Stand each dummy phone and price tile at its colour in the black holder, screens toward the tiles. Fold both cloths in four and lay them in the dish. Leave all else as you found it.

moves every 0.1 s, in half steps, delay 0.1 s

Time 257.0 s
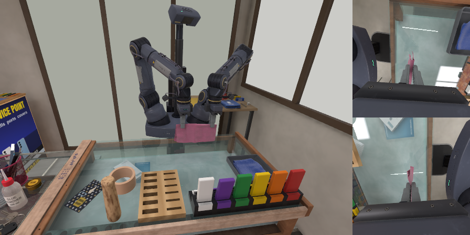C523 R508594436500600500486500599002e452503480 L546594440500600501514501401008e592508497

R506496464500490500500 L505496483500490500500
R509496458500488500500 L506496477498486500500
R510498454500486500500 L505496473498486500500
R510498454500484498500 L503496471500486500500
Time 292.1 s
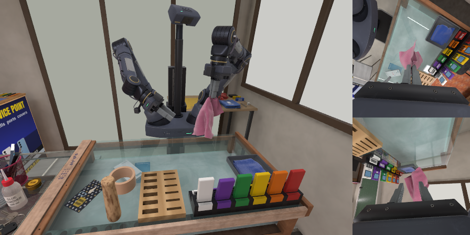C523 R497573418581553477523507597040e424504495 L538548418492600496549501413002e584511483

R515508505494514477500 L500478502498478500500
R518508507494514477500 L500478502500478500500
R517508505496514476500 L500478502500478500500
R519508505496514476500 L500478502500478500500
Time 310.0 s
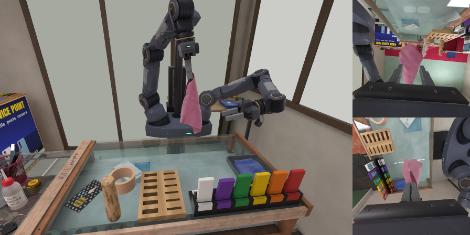C523 R513529413518598501493500600002e469507474 L553570416404526493507500400045e625541496

hold
hold
hold
hold
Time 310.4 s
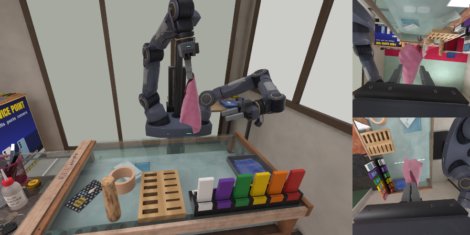C523 R513529413518598501493500600002e469507474 L553570416404526493507500400045e625541496

hold
hold
hold
hold
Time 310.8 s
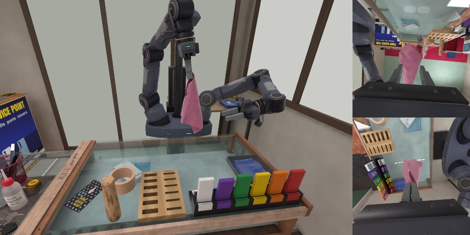C523 R513529413518598501493500600002e469507474 L553570416404526493507500400045e625541496

hold
hold
hold
hold
hold
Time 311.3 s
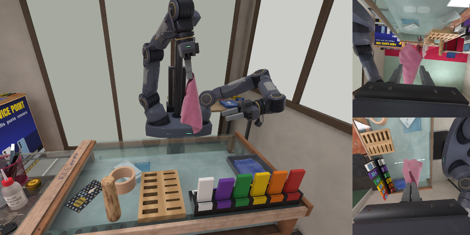C523 R513529413518598501493500600002e469507474 L553570416404526493507500400045e625541496

hold
hold
hold
hold
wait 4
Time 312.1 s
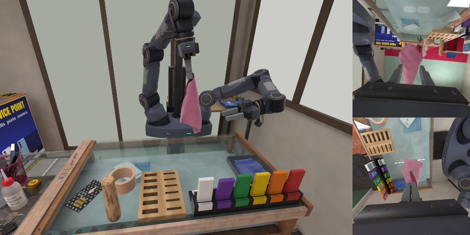C523 R513529413518598501493500600002e469507474 L553570416404526493507500400045e625541496

hold
hold
hold
hold
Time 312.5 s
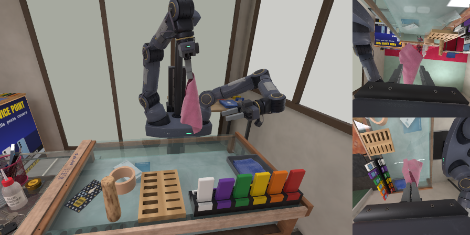C523 R513529413518598501493500600002e469507474 L553570416404526493507500400045e625541496

hold
hold
hold
hold
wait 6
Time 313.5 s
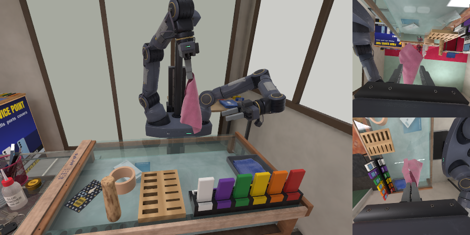C523 R513529413518598501493500600002e469507474 L553570416404526493507500400045e625541496

hold
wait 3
R496500503500506500500 L494498503498500500495
R496500503500514500500 L493500505
R496498503500520500500 L491500506500500502500
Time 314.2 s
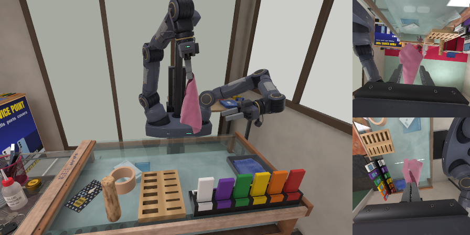C523 R513529413518598501496500600002e469507474 L552570417404526493507500400045e625541496

R498498502500524500500 L491500506
R498500502500526500500 L489502506
R496500503500528500500 L489502506500500500495
R496498503500530500500 L487500508
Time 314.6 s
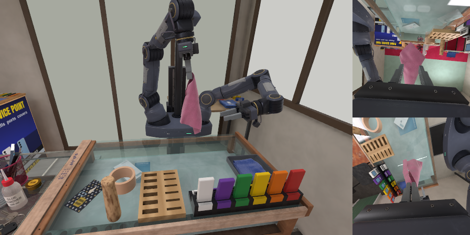C523 R513529413517598498513500599002e468506476 L551571417403525493507500400035e626541496

R496498503500534500500 L487500508498500502497
R496498503500536500500 L487502508
R498498502500536500500 L487502508
R498500502500536500500 L485502509500500500500
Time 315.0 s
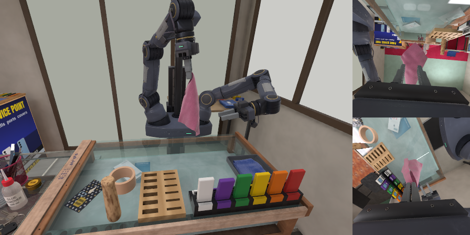C523 R513529413516598494537500593002e468505479 L549571419403524493507500400032e626541497

R496500503500536500500 L485502509500500502500
R496498503498538500500 L485504509
R496498501500540500500e513496514 L485504509
R498498502500540498500 L485502509
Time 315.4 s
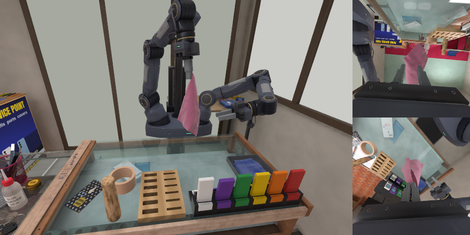C523 R513529413513599489561500580002e469504481 L546572420403523493507500400032e626542497

R498498502500540500500 L485502509500500502500
R496498503500540500500 L485504509
R496500503500540500500 L485504509
R496500503500540500500 L483502509498500502500
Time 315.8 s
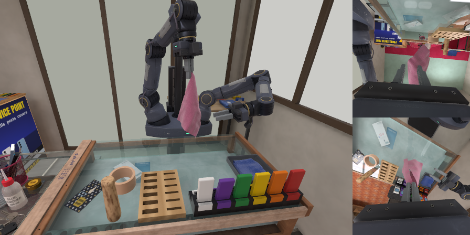C523 R513529413510599486581500558002e471503484 L544573422403522493507500400032e626542497

R498498502500540500500 L483502509
R498498502498540500500 L485502509
R498500502498540500500 L485502509
R496498503500540500500 L486502511500500502500
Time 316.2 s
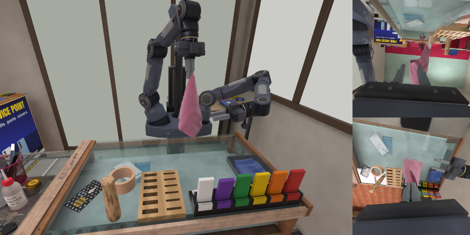C523 R513529413505598483595500532002e473503485 L541574423402521493507500400032e627542497

R496498503500538500500 L485504509
R496498503500538500500 L487504508
R496500503500538500500 L485502509
R496500503500536498500 L485502509498500502500
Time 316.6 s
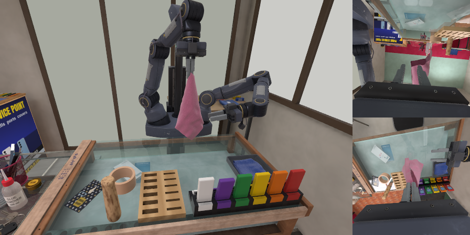C523 R513529413500598483600500504002e476503486 L538575425402520493507500400032e627543497

R498498502500534498500 L485502509
R498498502500534500500 L487502508
R498500502500534500500 L487502508
R496500503500532500500 L489502506
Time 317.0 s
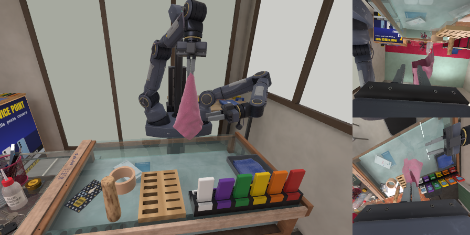C523 R513529413496598483598500479002e479505485 L536576426402519493507500400032e627544497

R496498503500530500500 L487502506500500502500
R496498503500526500500 L489502506
R496498503500524500500 L489500508
R496498503500522500500 L491500508
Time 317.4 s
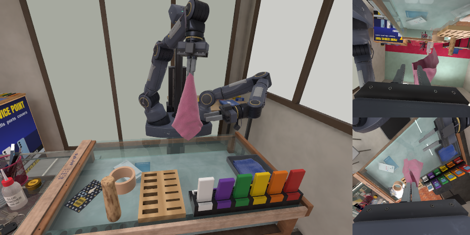C523 R513529413492598484590500457002e482506484 L534576427402518493507500400032e628545497

R496500503500520500500 L493500505
L494500503
hold
hold
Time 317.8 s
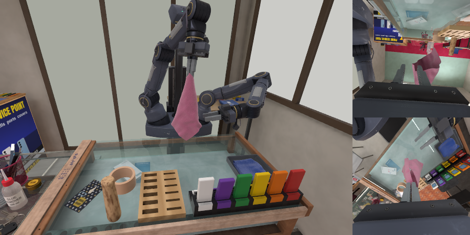C523 R513529413491598485586500449002e483507483 L533577427402518493507500400032e628545497

hold
R498498502
hold
hold
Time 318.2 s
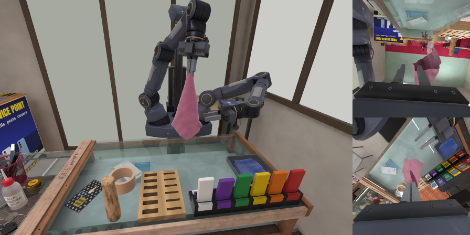C523 R513529413491598485586500449002e483507483 L533577428402518493507500400032e628545497

hold
hold
hold
hold
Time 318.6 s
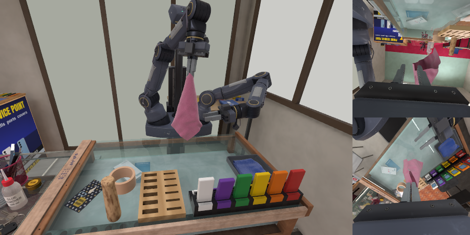C523 R513529413491598485586500449002e483507483 L533577428402518493507500400032e628545497

hold
hold
hold
hold
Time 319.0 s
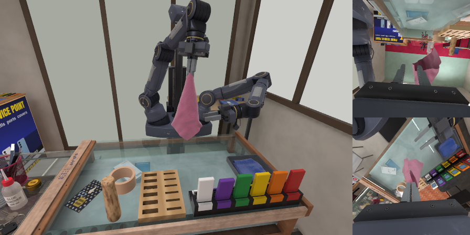C523 R513529413491598485586500449002e483507483 L533577428402518493507500400032e628545497

hold
hold
hold
hold
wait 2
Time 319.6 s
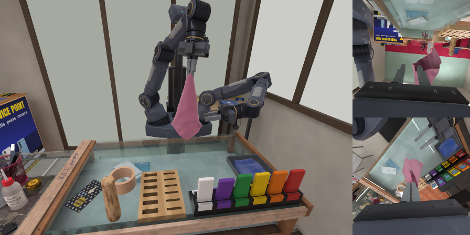C523 R513529413491598485586500449002e483507483 L533577428402518493507500400032e628545497

hold
hold
hold
hold
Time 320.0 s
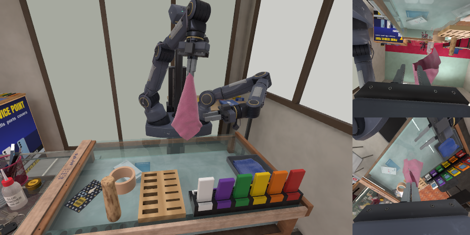C523 R513529413491598485586500449002e483507483 L533577428402518493507500400032e628545497

hold
hold
hold
hold
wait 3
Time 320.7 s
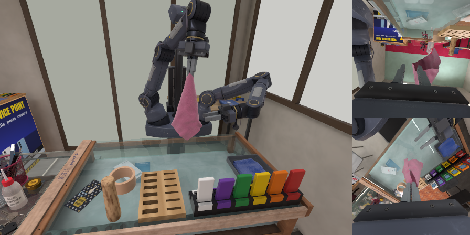C523 R513529413491598485586500449002e483507483 L533577428402518493507500400032e628545497

hold
hold
hold
L487494496499500508495
L474488492499500516500
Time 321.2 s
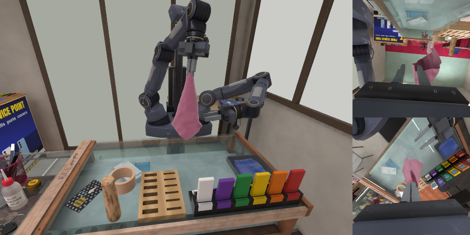C523 R513529413491598485586500449002e483507483 L533577428402518493507500400032e628545497

L457486489498500521500
L445486489498498521500
L438488493499500516500
L438492495500500510500
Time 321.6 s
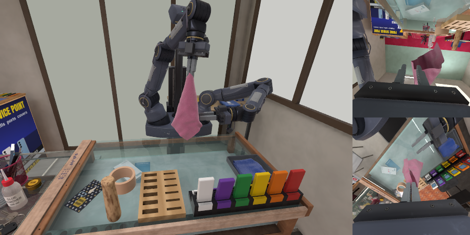C523 R513529413491598485586500449002e483507483 L525574425400504493507500400027e629554491

L445496498
L453498498
L463498498
L473498499500500500497
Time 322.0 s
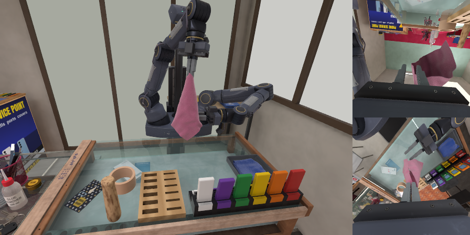C523 R513529413491598485586500449002e483507483 L514573424400500493507500400027e627558483

L486498500500500500497
L494498501500498500497
L498498502500498498497
hold
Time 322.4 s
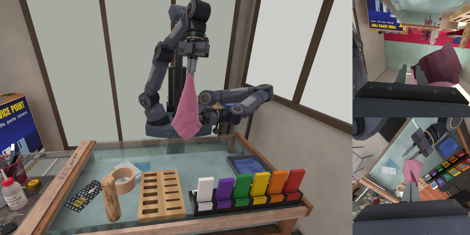C523 R513529413491598485586500449002e483507483 L511573424400500493507500400024e626559480

hold
hold
hold
hold
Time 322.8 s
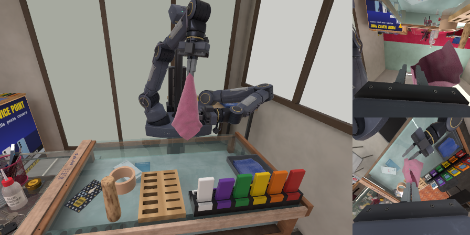C523 R513529413491598485586500449002e483507483 L511573424400500492508500400024e626558480

hold
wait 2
L496500503498500500496
hold
hold
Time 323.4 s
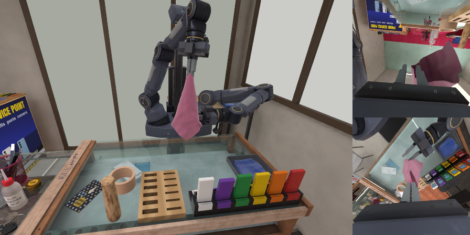C523 R513529413491598485586500449002e483507483 L511573424400500492508500400024e626559480

L498498502500500500496
L498498502500500500496
L498498502500500500496
L498498502500500500496
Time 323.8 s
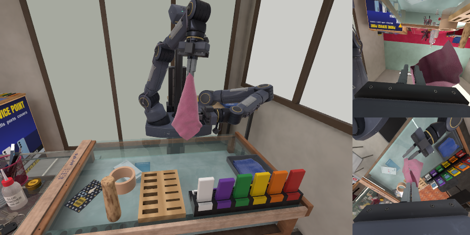C523 R513529413491598485586500449002e483507483 L511573424400500492508500400016e626559480

L498498502500500500496
L496500501500500500497
L496500501500500500497
hold
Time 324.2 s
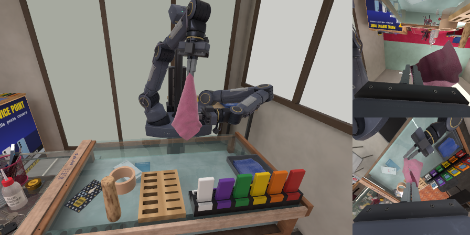C523 R513529413491598485586500449002e483507483 L511573424400500492508500400008e626559480

L498498502500500500497
hold
hold
L498498502500500498506
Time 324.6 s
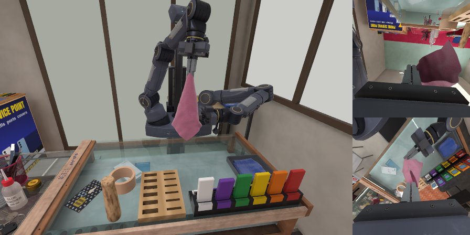C523 R513529413491598485586500449002e483507483 L511573424400500492508500400002e626559480

hold
hold
hold
hold
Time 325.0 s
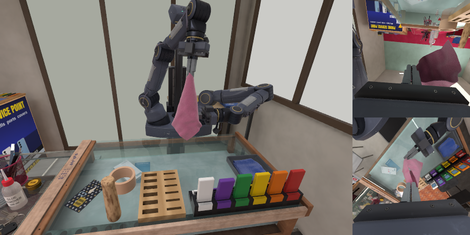C523 R513529413491598485586500449002e483507483 L511573424400500492508500400002e626558480

hold
R494498503500508500500 L504496501499500496500
R494500501500516500500 L514492500501500492500
R492502501500522500500 L526488497501500486500
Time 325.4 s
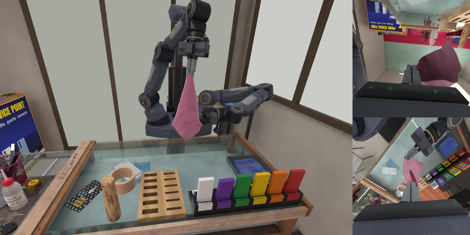C523 R512529413490598486584500446002e483507483 L512573424400502492508500400002e626558481

R492504501500528498500 L534486496502500479500
R490506502502530498500 L536484496502502477500
R490508502502530498500 L536482496502500477500
R490508502502528498500e494504487 L536482496502500475500
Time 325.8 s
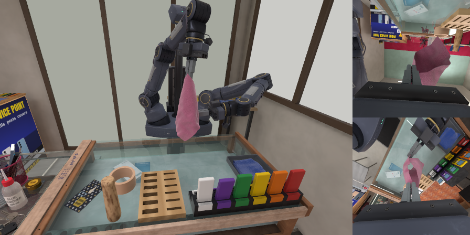C523 R511530413489599488572500431002e484508481 L519570422402516493507500400002e624545487

R490508502503528495500e483502485 L536482496502500475500
R488510500503528493500e481500483 L535482494502500475500
R488512500505528493500e483500487 L535482494503500473500
R490514500506528491500e485500486 L535482494503500471500
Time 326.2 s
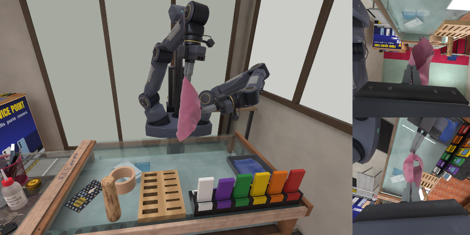C523 R510532413490599493557500418002e481508479 L527567421406534493508500400002e618532493

R490514500508528486500 L535480494503502471500
R489518498507528484500 L535482494503502471500
R489520498507526484500 L533484492503500471500
R490520500507522482500 L529484493501500469500
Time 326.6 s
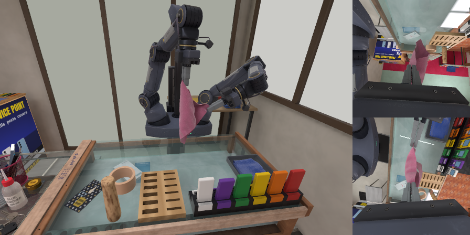C523 R508536412499600499539500408002e478507478 L535563419415553494507501400002e612523496

R490520500507520481500 L527488493501500469500
R489522498505518481500 L525490493503500471500
R491524497505518481500 L523492494503500471500
R491526497504518479500 L521492494503500469500
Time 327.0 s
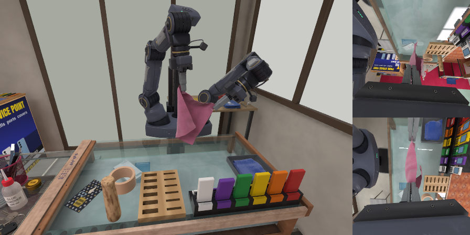C523 R506541411514599503523500403002e470505480 L542561417430572495507500400002e605517495

R489528498504516477500 L519492495503500469500
R489526498504512477500 L515494495501500471500
R491526497504510477500 L513496494501500473500
R494524499502508477500 L511498494502500475500
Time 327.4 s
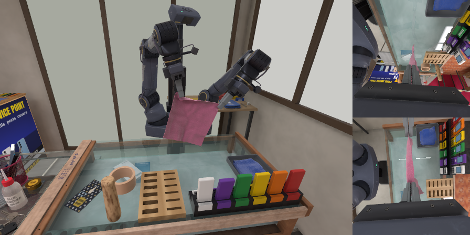C523 R505547410528596504515500401002e465503481 L546559415445583496507500400002e601516493

R496524499502508477500 L509500494502500475500
R496524499502506479500 L509502496502500475500
R494524499502504479500 L508502497502500477500
R494524499502504477500 L506502497502500479500
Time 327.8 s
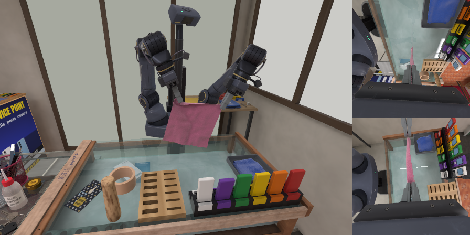C523 R504552409543590504510500400002e459502483 L548560414460592497507500400002e597515489

R494522499502504479500 L504502497502500479500
R496516501501502484500 L504502497501500484500
R498512500500502488500 L502502500500500488500
R498506500
